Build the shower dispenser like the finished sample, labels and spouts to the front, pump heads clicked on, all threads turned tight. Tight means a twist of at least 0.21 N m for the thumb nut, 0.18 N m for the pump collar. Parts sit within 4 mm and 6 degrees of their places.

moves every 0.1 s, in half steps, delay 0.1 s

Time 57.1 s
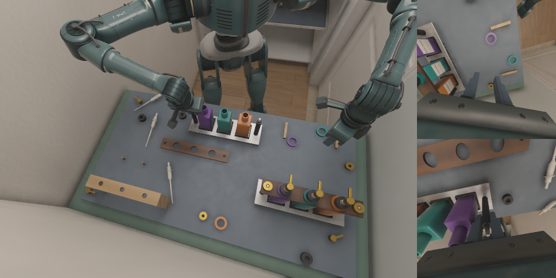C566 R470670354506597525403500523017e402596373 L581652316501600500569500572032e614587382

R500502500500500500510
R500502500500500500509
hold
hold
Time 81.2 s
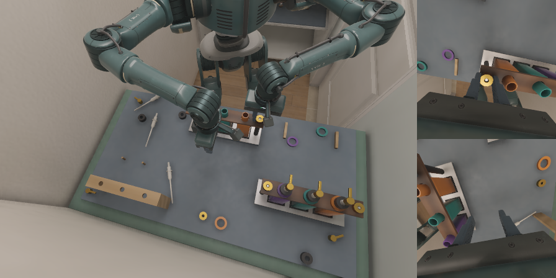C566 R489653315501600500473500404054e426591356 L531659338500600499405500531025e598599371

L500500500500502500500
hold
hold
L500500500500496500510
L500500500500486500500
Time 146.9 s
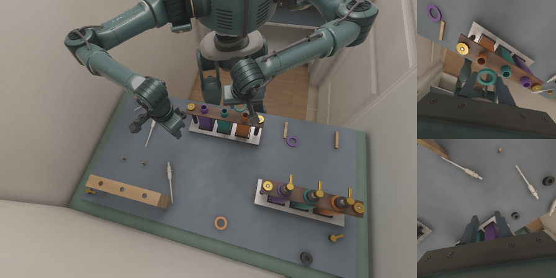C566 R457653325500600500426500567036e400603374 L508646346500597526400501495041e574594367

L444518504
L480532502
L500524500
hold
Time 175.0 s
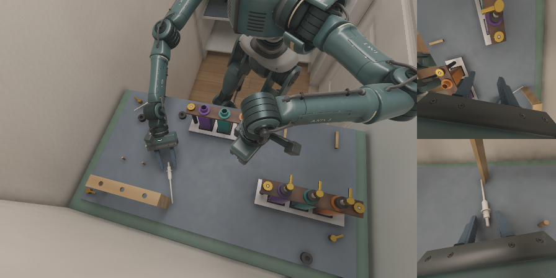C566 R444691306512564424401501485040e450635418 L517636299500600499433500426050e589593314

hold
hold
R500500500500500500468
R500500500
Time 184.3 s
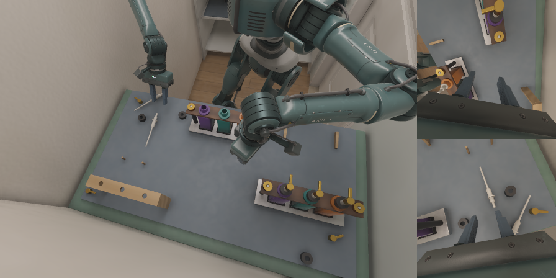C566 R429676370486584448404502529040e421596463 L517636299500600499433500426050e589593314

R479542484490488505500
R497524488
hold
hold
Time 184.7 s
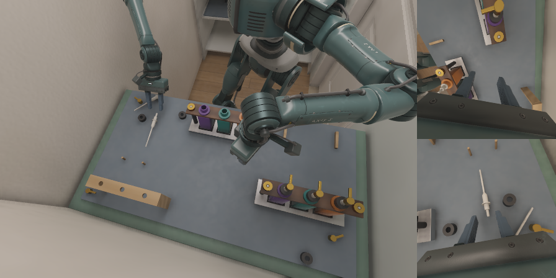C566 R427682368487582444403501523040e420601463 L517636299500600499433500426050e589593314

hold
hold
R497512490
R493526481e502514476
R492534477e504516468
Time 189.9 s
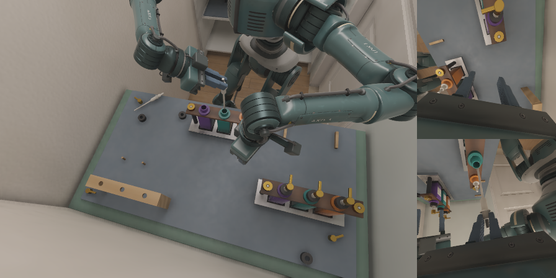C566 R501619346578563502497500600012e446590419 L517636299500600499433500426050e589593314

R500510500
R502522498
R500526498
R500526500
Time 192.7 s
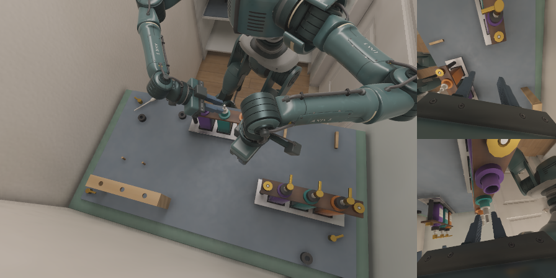C566 R495647347575566503496500600022e443603419 L517636299500600499433500426050e589593314

R434490551497486544500
R414526574494482556500e470430552
R401542583492480558500e469430564
R399542585489480559500e473436568
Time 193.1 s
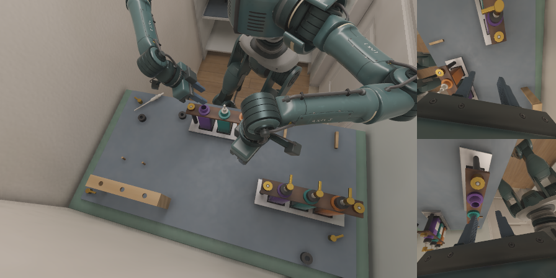C566 R477649361544590507483501598040e437587429 L517636299500600500433500426050e589593314

R401540583487480559500
R404538581486480557500
R402536581484480557500
R402536579482482557500
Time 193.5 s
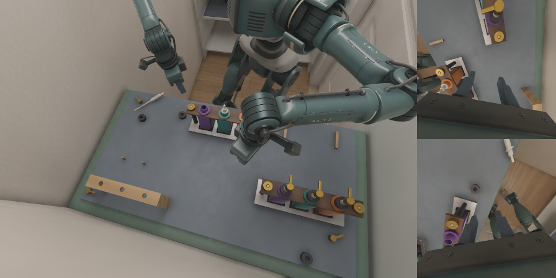C566 R455658379500600498467502594040e432576446 L517636299500600500433500426050e589593314

R404540575480482557500
R411546567478480556500
R432564551478482550500
R458580529479484540500
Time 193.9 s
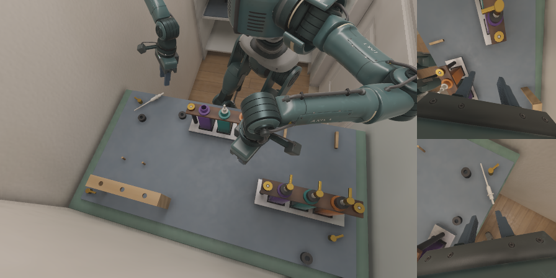C566 R436669393462590479454501589040e430572457 L517636299500600499433500426050e589593314

R475574508484488527500e473566480
R484556495491494515500e473568488
R488532493e482546497
hold
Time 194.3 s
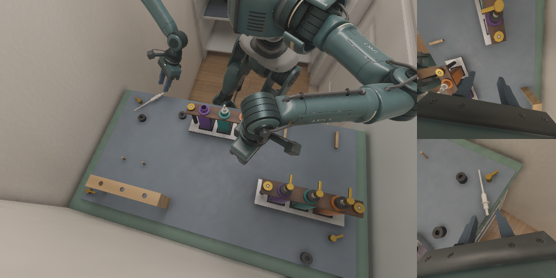C566 R432682394452582470449502586040e425585454 L517636299500600499433500426050e589593314

hold
hold
hold
R492512493e492522505
R485526487e483544511
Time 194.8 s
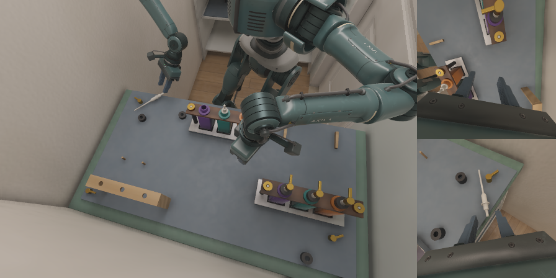C566 R432682394452582470449502586040e425587455 L517636299500600499433500426050e589593314

R479534486500498500500e485552509
R477534486e487550509
R483528491e492542505
R488520493e494530506
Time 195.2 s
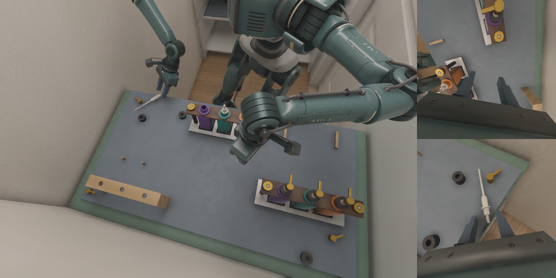C566 R428689391452582470449502586040e422597456 L517636299500600499433500426050e589593314

R494510496
hold
R500500500
R500500500500500500468
hold
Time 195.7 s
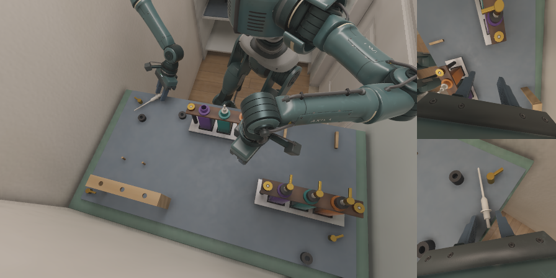C566 R426691390452582470448502586040e421599457 L517636299500600499433500426050e589593314

hold
hold
hold
hold
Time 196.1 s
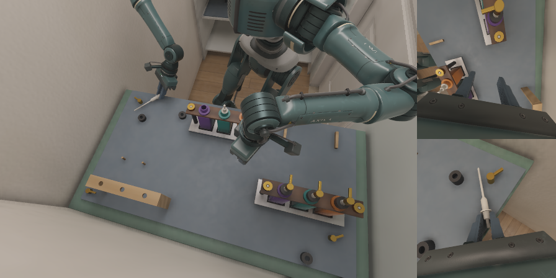C566 R426691390452582470449502586013e421599457 L517636299500600499433500426050e589593314

hold
R500500500500500500495
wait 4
R502478500500502498500e497498516
R502454500502502494500e496488530
R508430499509506485500e502464522
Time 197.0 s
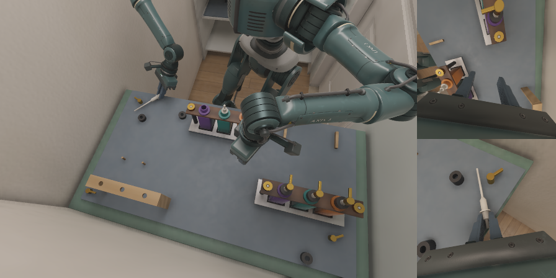C566 R427688390453583470449502586012e421598460 L517636299500600500433500426050e589593314

R519412491516510475500e509442511
R536406479521514465500e515442491
R555412466521516460500e518454469
R566420457519516455500
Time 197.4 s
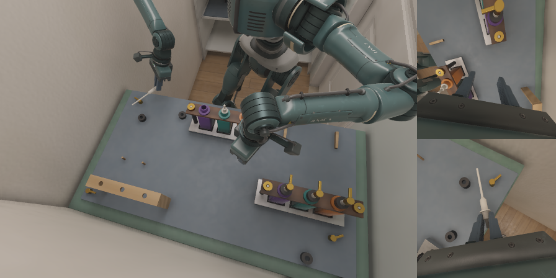C566 R432669387469594484457501590012e424587458 L517636299500600499433500426050e589593314

R572424453520516453500
R574426452518516453500
R576424450516516453500
R576424450516516453500
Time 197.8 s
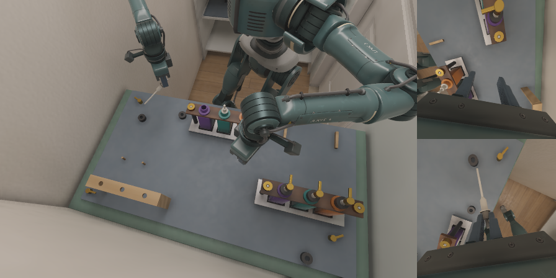C566 R448652376502600500469501595012e428585446 L517636299500600499433500426050e589593314

R576422450514516451500
R574422450512516451500e530498444
R572420447512516453500
R572418445510518453500
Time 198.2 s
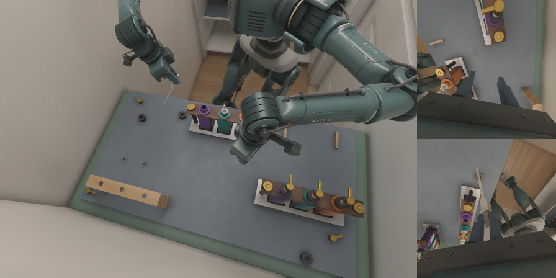C566 R464634365539592508480500598012e435585433 L517636299500600499433500426050e589593314

R572422445508518452500
R568430447506516450500
R560444452504516452500
R536486471502512468500
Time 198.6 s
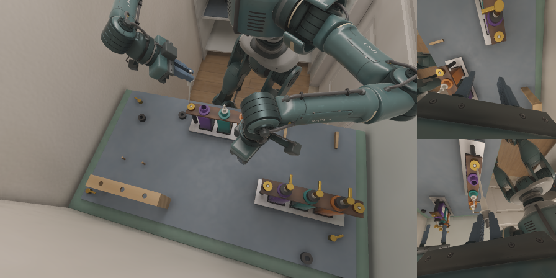C566 R480617353570571506492499600012e441590424 L517636299500600499433500426050e589593314

R513522489501506486500
R502522498
hold
R500502500500500500500
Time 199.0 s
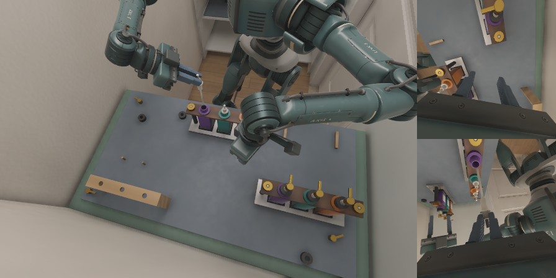C566 R483619351578563504497499600012e440593423 L517636299500600499433500426050e589593314

hold
hold
hold
hold
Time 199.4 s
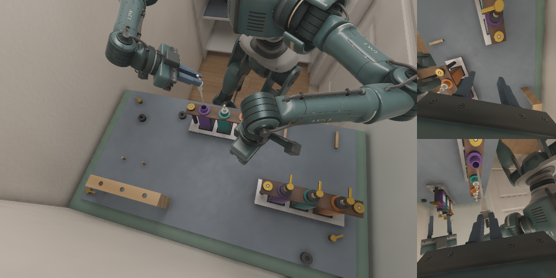C566 R483620351578563504497498600012e440593423 L517636299500600499433500426050e589593314

R500510500
R498520500
R498524500
R500526500
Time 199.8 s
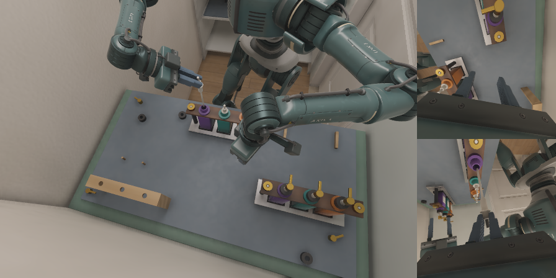C566 R483623351578563504497498600012e440595423 L517636299500600499433500426050e589593314

R500538500
R500554500
R500564500
R500566500
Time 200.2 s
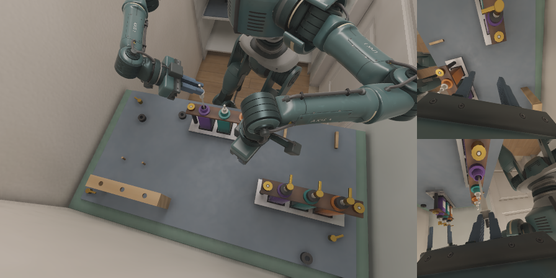C566 R483634351578563504496498600012e438601424 L517636299500600499433500426050e589593314

R500568500
R500568500
R498556500
R500540500
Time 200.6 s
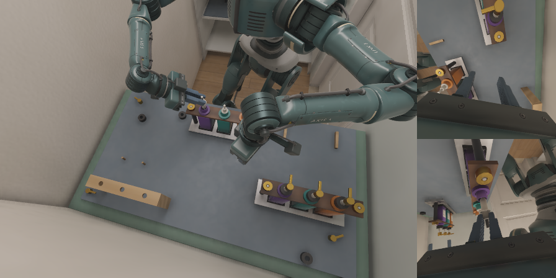C566 R483648351578563504496498600012e438608424 L517636299500600499433500426050e589593314

R500528500
R500520498
hold
R500502500
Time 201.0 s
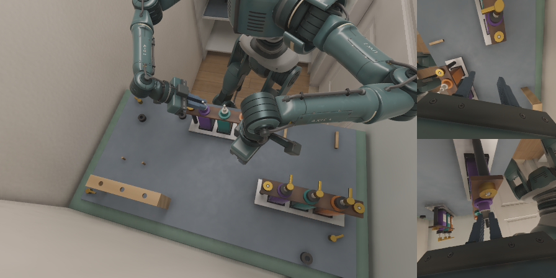C566 R483653351578563504497499600012e438610423 L517636299500600499433500426050e589593314

hold
hold
R500502500500500500510
hold
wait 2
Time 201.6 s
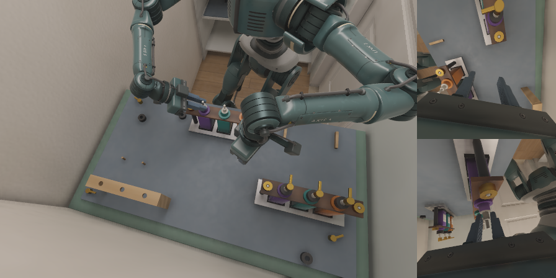C566 R483653351578563504497499600022e438610423 L517636299500600499433500426050e589593314

hold
hold
R484486499 L501506484502486500497
R468470500 L503514466502470502500
R462456501499492508500 L502524448502452504500
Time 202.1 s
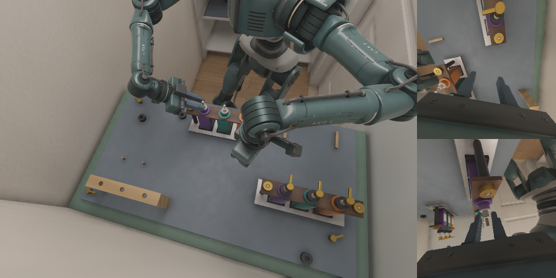C566 R479650351578563504497499600022e438609423 L517637296499600500442500419047e589593313

R458452505499482518500 L503528432502436506500
R439474513494472532500 L506532424502432506500
R414504521491462543500 L506532422502430506500
R400520524486456547500 L504530424500430506500e488502497
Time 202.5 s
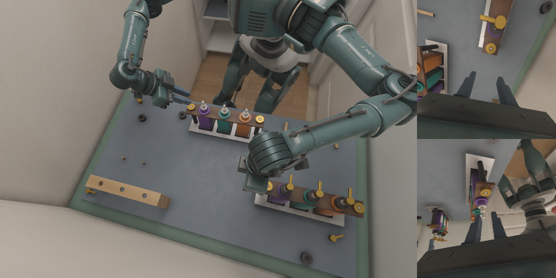C566 R465644353560579515476500597022e442600420 L518644280495600501489500401047e588596313

R396524524484456547500 L506530424498430506500
R396526522481456545500 L510530427497430508500
R396526520475456542500 L515532429497430508500
R400522518473458540500e464468553 L523532434496430506500
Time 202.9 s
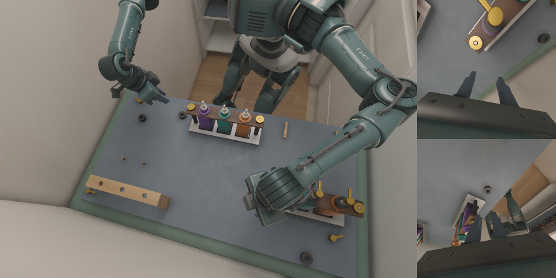C566 R442650358524596515445501583022e439594425 L521651263490599496542500409047e585598312

R409518515471460536500 L531530438496430506500
R431514511476470526500 L540530443496430506500
R453510506485480517500 L548532448494430504500
R478504502493490508500 L556532452494430504500e514506501
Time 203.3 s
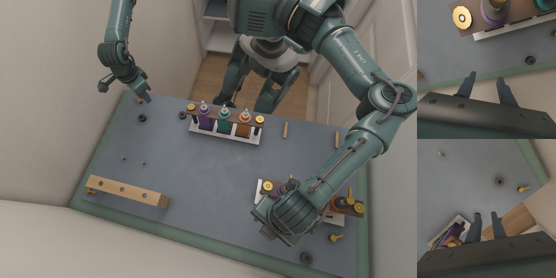C566 R426653361501600501427500568022e432590435 L530658251491599487583500444047e586601312

R494500500 L564530457494430504500e520506504
L567530459494430502500e516508503
L569532459494430502500e508506501
L567532461492432499500e502510498
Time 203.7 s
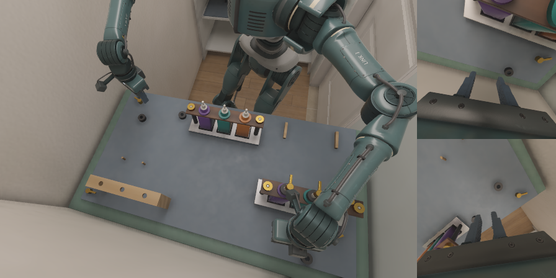C566 R426653361500600500426500567022e432590435 L544665241499598480600500495047e589602312

L567532461492430499500e494514496
L563538465494430500500
L554544470494436498500
L534548481496456498500
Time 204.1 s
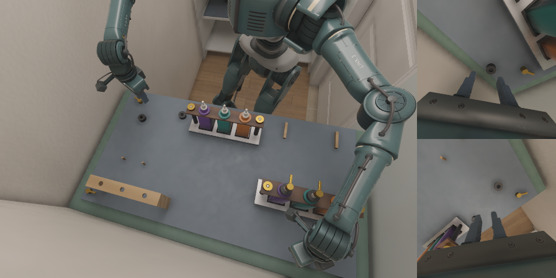C566 R426653361500600500426500567022e432590435 L558673234511597478589500545047e586606311

L515544491498478498500
L504526496
hold
L498500500498500500500
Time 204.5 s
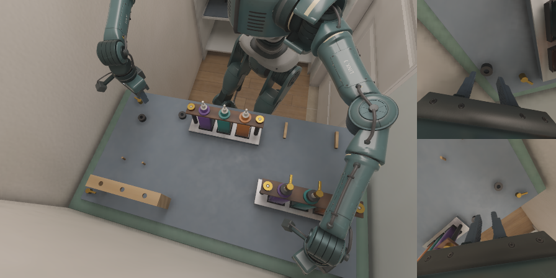C566 R426653361500600500426500567022e432590435 L560680232514597479584500554047e582609310

hold
hold
hold
L504514496
L506530494
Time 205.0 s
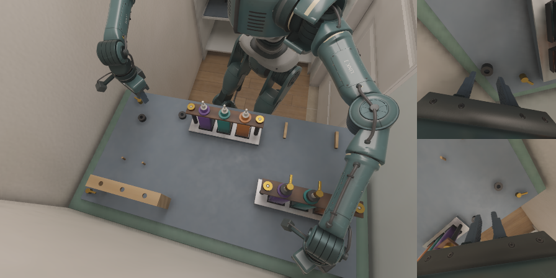C566 R426653361501600500426500567022e432590435 L560680232514596478584500554047e582610310

L505540492
L505542490
L505534492
L502522494
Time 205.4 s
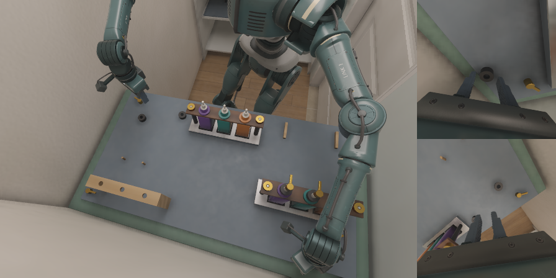C566 R426653361501600500426500567022e432590435 L562688230514597478584500554047e578615310

L502512498
hold
L500500500
L500500500500500500480
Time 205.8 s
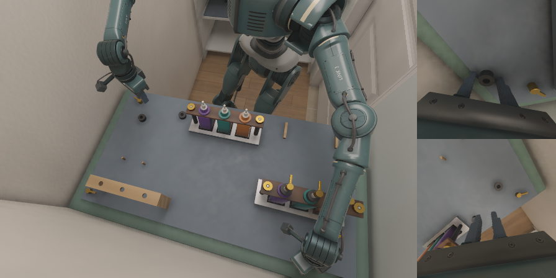C566 R426653361500600500426500567022e432590435 L562691230514597478584500554047e577616310

hold
L500500500
hold
hold
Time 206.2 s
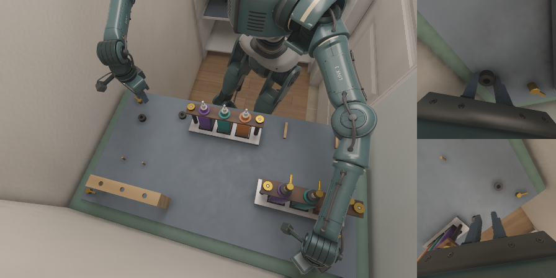C566 R426653361501600500426500567022e432590435 L562691230514597478584500554032e577616310

hold
L500500500500500500493
L500500500500500500504
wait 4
L500474500
L500444500
Re500500502 L498412502e522452502
L494392506e526442504
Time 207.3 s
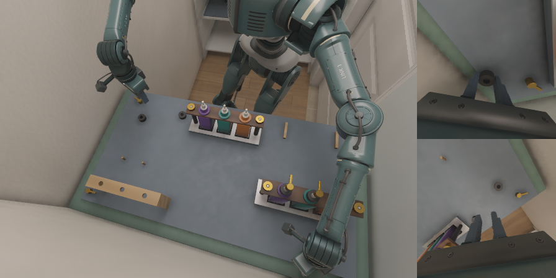C566 R426653361501600500426500567022e432590435 L562682230514597478584500554032e580610310

L487384519
L473390534
L458404551
L445420568
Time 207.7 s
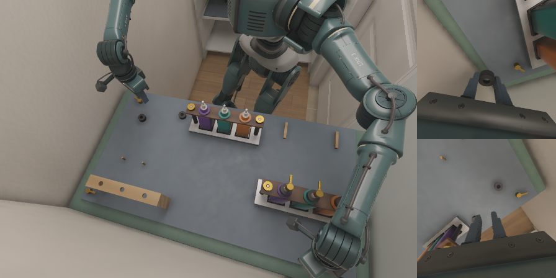C566 R426653361501600500426500567022e432590435 L557658235514596478584500554032e588599312

L436442579e521476510
L429462587e510478507
L427478595
L428484599
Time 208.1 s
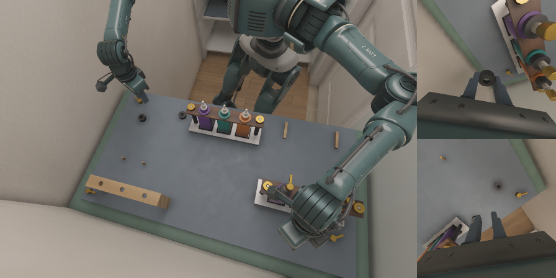C566 R426653361501600500426500567022e432591435 L542646253514596477584500554032e592595314

L432486603
L438488606
L447488610e490482501
L455486615
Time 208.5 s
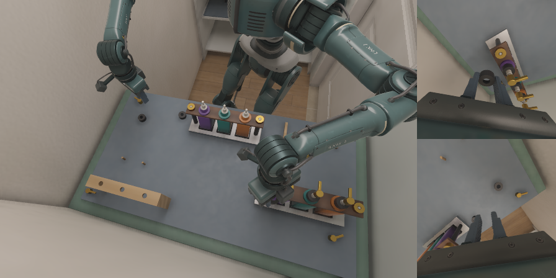C566 R426653361501600500426500567022e432591435 L528642276514596477584501554032e590593314

L465486620
L473488620
L481488623
L487488621e480474502
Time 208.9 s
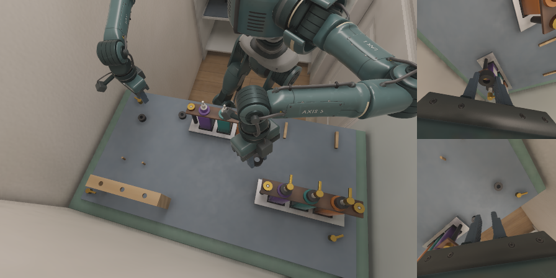C566 R426653361501600500426500567022e432591435 L521639301514596476584501554032e588590314

L490488624
L492488624
L495494620
L496502610
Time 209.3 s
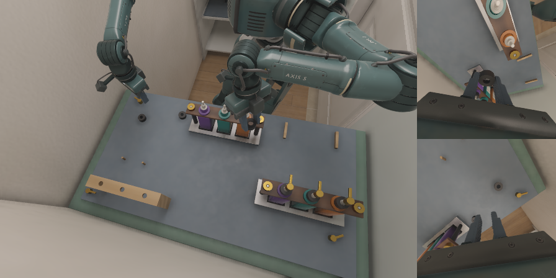C566 R426653361500600500426500567022e432591435 L519636328514596476584501554032e581583315

L496522572
L498540530e480500498
L499530508
L498510502
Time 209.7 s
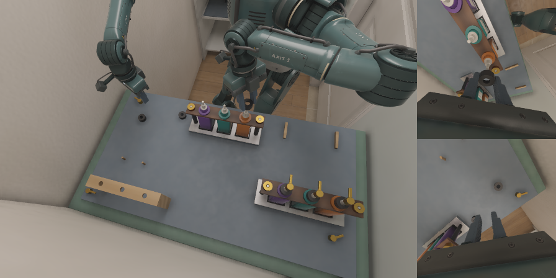C566 R426653361501600500426500567022e432591435 L519641340514596477584501554032e575581315

hold
hold
hold
hold
hold
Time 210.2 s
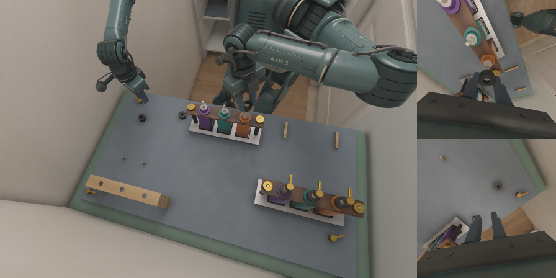C566 R426653361501600500426500567022e432591435 L519641340514596477584501554032e575581315

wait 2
L500512500
L500522500
L502526500
L500526500
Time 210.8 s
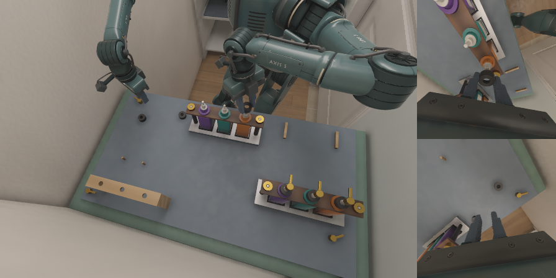C566 R426653361501600500426500567022e432591435 L519645340514596477584500554032e574583314

L500530500
L500534500
L500530500
L500520500
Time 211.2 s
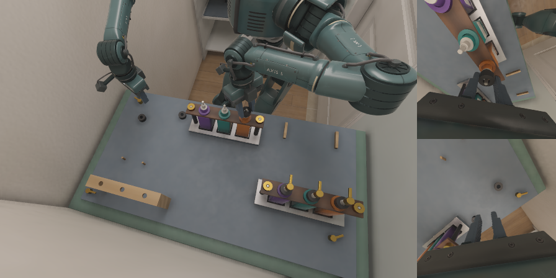C566 R426653361501600500426500567022e432591435 L519652340514596477584500554032e573586313

L500510500
hold
hold
hold
L500504500
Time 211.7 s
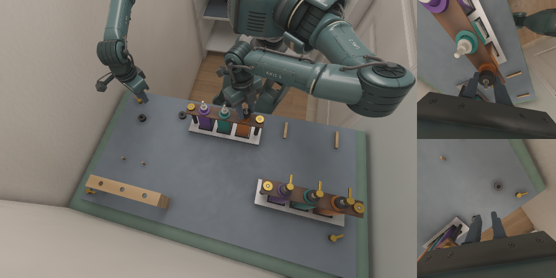C566 R426653361501600500426500567022e432591435 L519653340514596477584501554032e573586313

L498508500
hold
hold
hold
